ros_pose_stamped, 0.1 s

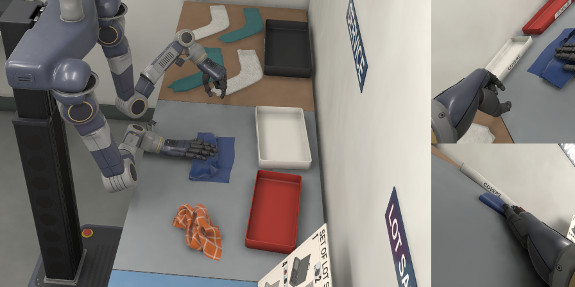R 376 117 752, 55 1 -84, 84 -3 54, 30, tips 55 104 74, 27 143 97, 4 154 102, -18 145 97, -40 123 85. L 436 331 906, 13 -5 -99, -93 35 -14, 17, tips 15 -24 124, 15 -70 126, 6 -44 74, -10 -41 66, -21 -39 60. Base. Camera 508 -1517 2175, -3 78 -63, 100 7 4
right_pose: {position: {x: 0.3755, y: 0.1172, z: 0.7521}, orientation: {x: 0.688, y: 0.668, z: 0.209, w: 0.193}}
right_gripper: {position: 0.0297}
right_thumb: {thumb_x: 0.0555, thumb_y: 0.1037, thumb_z: 0.0743}
right_index: {index_x: 0.0269, index_y: 0.1431, index_z: 0.0971}
right_middle: {middle_x: 0.0043, middle_y: 0.1537, middle_z: 0.1018}
right_ring: {ring_x: -0.0180, ring_y: 0.1450, ring_z: 0.0974}
right_little: {little_x: -0.0400, little_y: 0.1228, little_z: 0.0853}
left_pose: {position: {x: 0.4358, y: 0.3315, z: 0.9062}, orientation: {x: -0.569, y: 0.819, z: -0.060, w: 0.040}}
left_gripper: {position: 0.0174}
left_thumb: {thumb_x: 0.0151, thumb_y: -0.0244, thumb_z: 0.1241}
left_index: {index_x: 0.0150, index_y: -0.0699, index_z: 0.1255}
left_middle: {middle_x: 0.0058, middle_y: -0.0435, middle_z: 0.0742}
left_ring: {ring_x: -0.0098, ring_y: -0.0407, ring_z: 0.0662}
left_little: {little_x: -0.0210, little_y: -0.0387, little_z: 0.0598}
base: {forward: 0.0000, left: 0.0000, turn_left: 0.000}

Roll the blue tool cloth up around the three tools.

right_pose: {position: {x: 0.3740, y: 0.1169, z: 0.7475}, orientation: {x: 0.689, y: 0.670, z: 0.204, w: 0.188}}
right_gripper: {position: 0.0280}
right_thumb: {thumb_x: 0.0554, thumb_y: 0.1036, thumb_z: 0.0744}
right_index: {index_x: 0.0269, index_y: 0.1405, index_z: 0.1000}
right_middle: {middle_x: 0.0040, middle_y: 0.1530, middle_z: 0.1023}
right_ring: {ring_x: -0.0168, ring_y: 0.1404, ring_z: 0.1021}
right_little: {little_x: -0.0400, little_y: 0.1226, little_z: 0.0854}
left_pose: {position: {x: 0.4360, y: 0.3314, z: 0.9061}, orientation: {x: -0.569, y: 0.819, z: -0.060, w: 0.040}}
left_gripper: {position: 0.0176}
left_thumb: {thumb_x: 0.0151, thumb_y: -0.0236, thumb_z: 0.1247}
left_index: {index_x: 0.0148, index_y: -0.0693, index_z: 0.1255}
left_middle: {middle_x: 0.0057, middle_y: -0.0436, middle_z: 0.0743}
left_ring: {ring_x: -0.0099, ring_y: -0.0406, ring_z: 0.0654}
left_little: {little_x: -0.0207, little_y: -0.0386, little_z: 0.0598}
base: {forward: -0.0001, left: 0.0000, turn_left: 0.000}
